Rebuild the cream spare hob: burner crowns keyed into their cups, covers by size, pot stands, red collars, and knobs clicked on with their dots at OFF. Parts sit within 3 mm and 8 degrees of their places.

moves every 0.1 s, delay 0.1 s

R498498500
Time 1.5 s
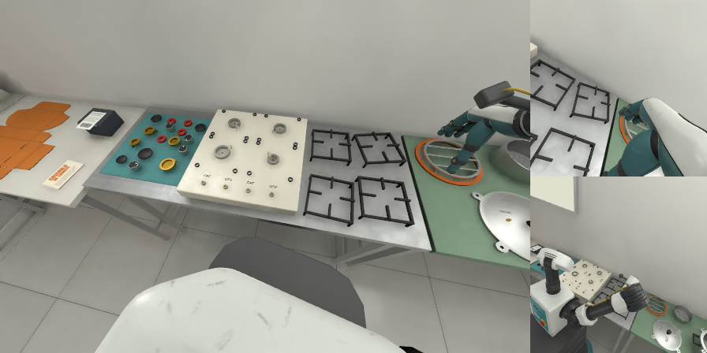C558 R605579318500600500536500593096t515488623i521606624m504606625r487607622l472604602e600487226 E521554

R498496499
R498491499e501495498
R498483499e501487497
R499476499e500479498
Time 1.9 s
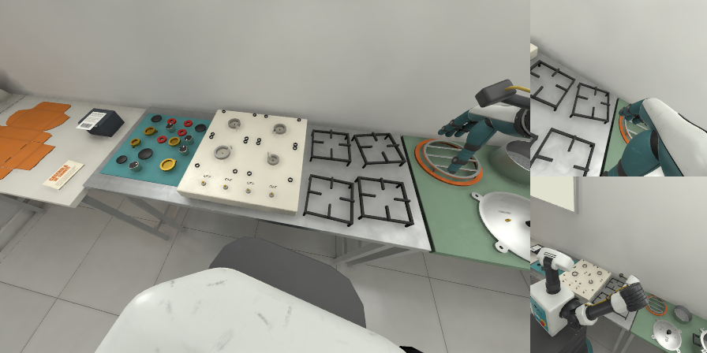C557 R606579319499600500536500593096t515488623i521606624m504606625r487607622l472604602e599487226 E521554

R499471499e498475499
R499469500e496472499
R498469500e496473499
R498473500e499475499
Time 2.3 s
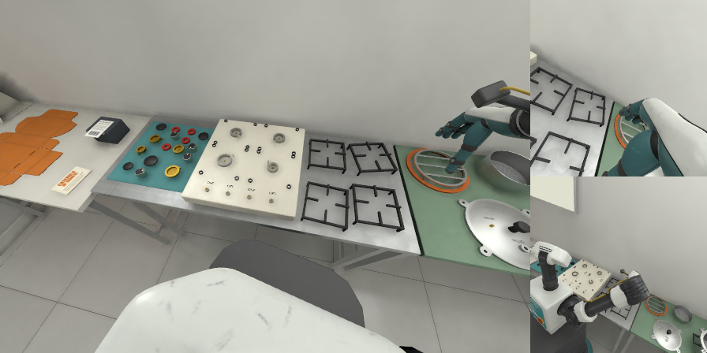C556 R607578322499600500536500593096t515488623i521606624m504606625r487607622l472604602e598486229 E521554

R498476500e501478499
R499476500e501478500
R499476500e501478500
R499476500e502478500
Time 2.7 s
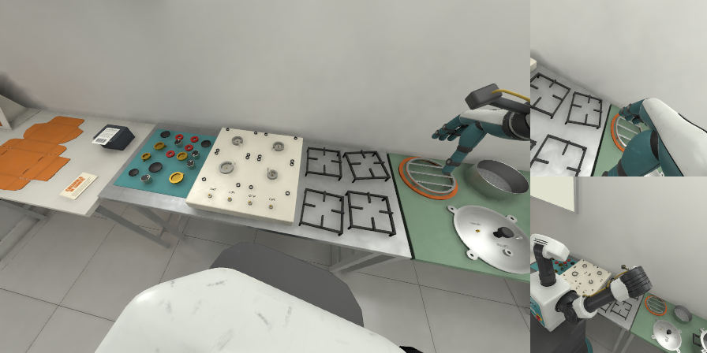C555 R607578323499600500536500593096t515488623i521606624m504606625r487607622l472604602e597487232 E521554

R499476500e502478500
R499477500e503479500
R498477500e503479500
R498476500e503478499
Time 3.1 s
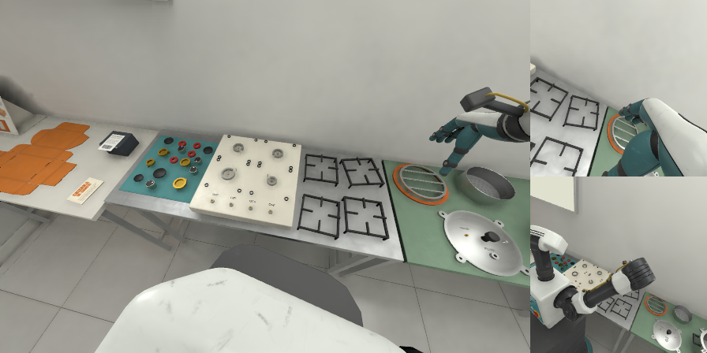C554 R608579324499600500536500593096t515488623i521606624m504606625r487607622l472604602e598486233 E521554

R498477500e504479500
R499482500e507483500
R499489500e507491500
hold
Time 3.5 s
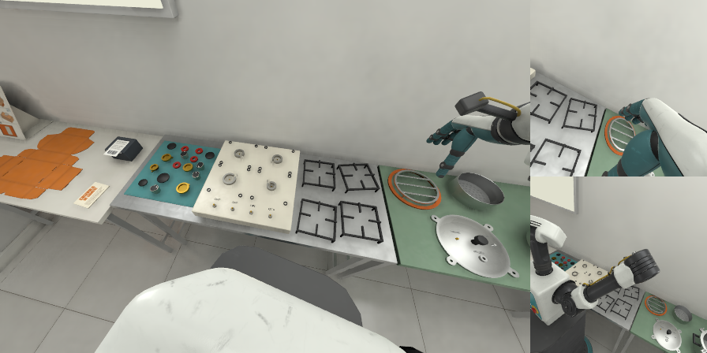C554 R608581325499600500536500593096t515488623i521606624m504606625r487607622l472604602e599487234 E521554

hold
R498499500
hold
hold
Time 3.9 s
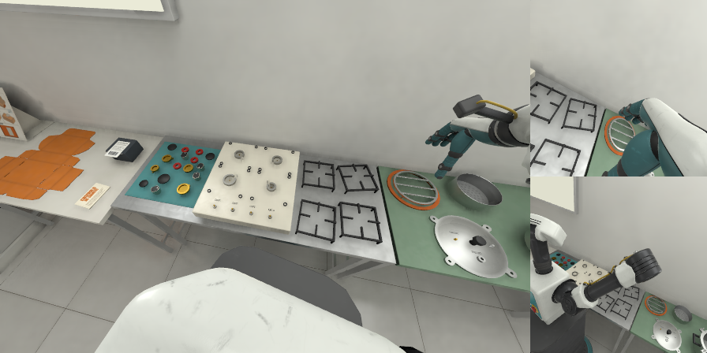C554 R608581325499600500536500593096t515488623i521606624m504606625r487607622l472604602e599487234 E521554

hold
Rr500499500
Ri501500500m501500500r500480501l501492504
Ri502500500m502500500r501448487l503463506
Rr502437457l507439486
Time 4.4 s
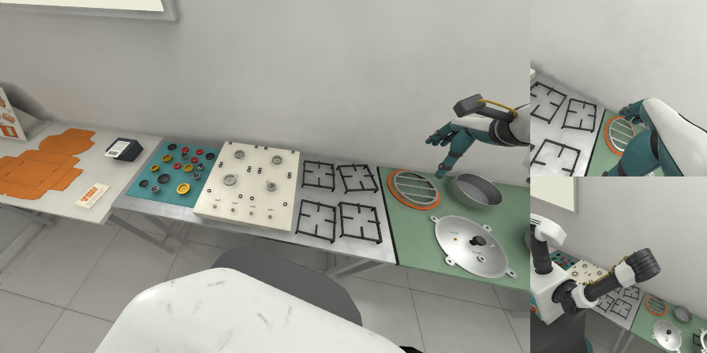C554 R608581325499600500536500593096t515488623i522605624m504606625r487595623l472600605e599487234 E521554

Ri502500500r502456447l507445457
Rr502484459l505472452
Rr501498486l501496471
Rr500500498l500501491
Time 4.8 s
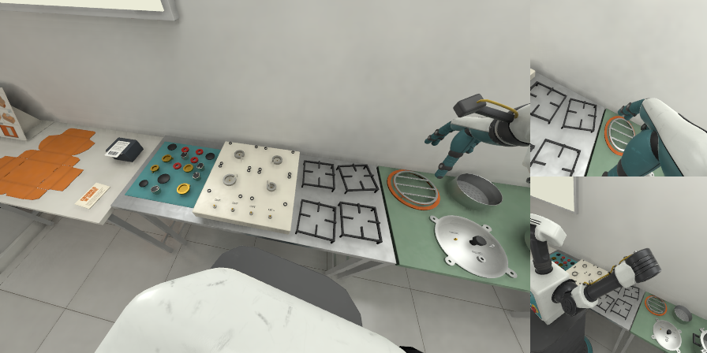C554 R608581325499600500536500593096t515488623i524605624m506606625r490540569l479539562e599487234 E521554

Rr500500498l500500498
Rr500501496l500500498 B500503502
B500509506
B499517511
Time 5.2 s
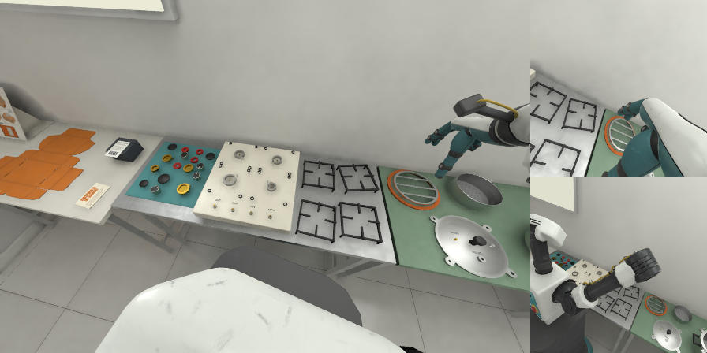C554 R608581325499600500536500593096t515488623i524605624m506606625r490540567l479539560e597487235 E521554

B499524516
B499531521
B499537525
B498544529
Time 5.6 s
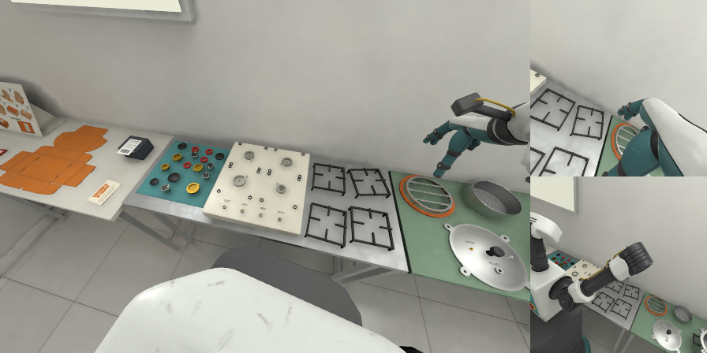C554 R607581325499600500536500593096t515488623i524605624m506606625r490540566l479539559e595486237 E521554

B498548532
B497554536
B497558539
B496562542
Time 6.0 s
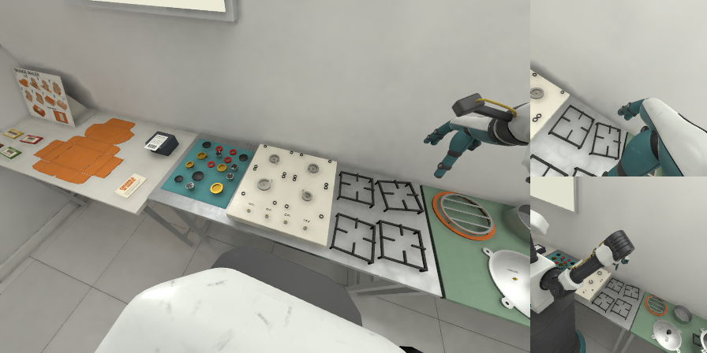C554 R607581325499600500536500593096t515488623i524605624m506606625r490540566l479539559e597487235 E521554

B496565543
B496568545
B496570546
B496570547
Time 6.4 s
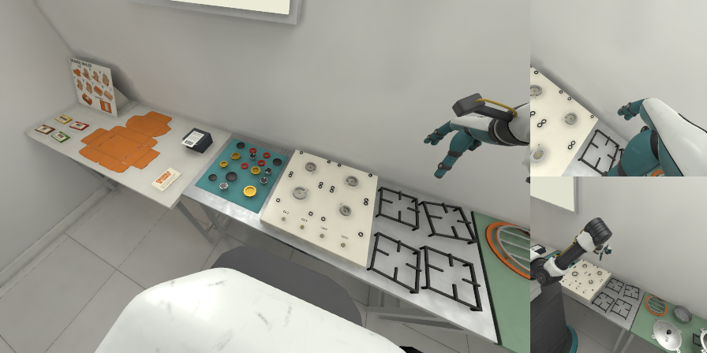C554 R608581325499600500536500593096t515488623i524605624m506606625r490540566l479539559e599487234 E521554

B496571548
B496570547
B495570547
B496568546
